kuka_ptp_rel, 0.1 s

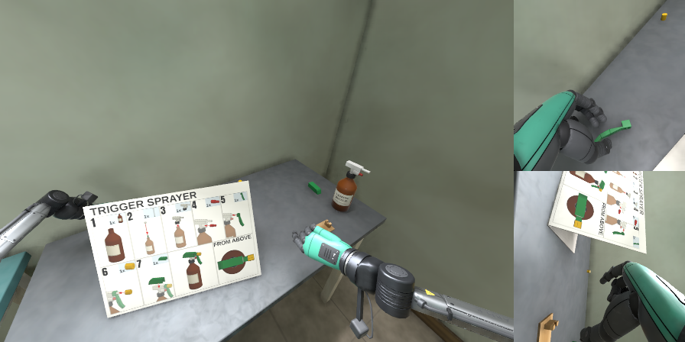R joints 33 72 -69 133 -15 -28 19, 422 -128 993, 80 -6 -60, 20 96 17, 54, tips 14 0 125, 15 94 125, 6 44 74, -10 40 66, -22 39 60. L joints 33 55 -21 47 90 -63 -24, 497 522 903, -13 -39 -91, -99 -2 15, 26, tips 15 -26 124, 24 -67 126, 6 -68 125, -10 -40 66, -21 -39 60. Torso joints 368. Base. Camera 100 6 1445, 82 6 -56, 7 -100 0

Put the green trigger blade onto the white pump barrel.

L: PTP_REL {A1 0.29, A2 -0.63, A3 -0.14, A4 -1.04, A5 -0.26, A6 0.32, A7 -0.73}
L: GRIP(25.9)
